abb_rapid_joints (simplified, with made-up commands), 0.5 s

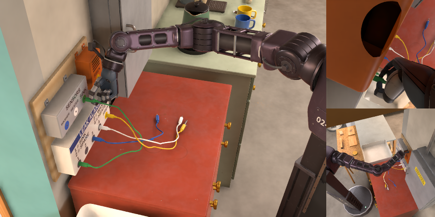R joints -10 76 18 67 100 -67 132, 443 -580 263, 92 27 -30, -29 -8 -95, 3, tips 13 27 91, 16 48 92, 6 38 52, -8 35 47, -18 35 43. Torso joints 889. Base. Camera 840 211 991, -49 -57 -66, -76 65 0
MoveAbsJ [-9.5,75.9,18.1,67.2,99.7,-66.7,132.3], v10, fine, tool0;
g_MoveTo 3.3;
Set_thumb [12.8,27.3,90.7];
Set_index [15.7,48.2,92.5];
Set_middle [5.7,38.1,52.4];
Set_ring [-8.2,35.2,46.8];
Set_little [-18.4,35.5,42.6];
Set_torso [888.8];
Set_base [0.0,0.0,0.0];

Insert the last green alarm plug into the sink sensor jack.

MoveAbsJ [-19.1,73.3,28.4,76.3,91.9,-64.0,144.7], v100, fine, tool0;
g_MoveTo 11.7;
Set_thumb [14.1,23.0,90.5];
Set_index [14.4,57.3,91.4];
Set_middle [5.8,37.1,58.4];
Set_ring [-8.2,34.2,51.4];
Set_little [-17.4,33.5,46.6];
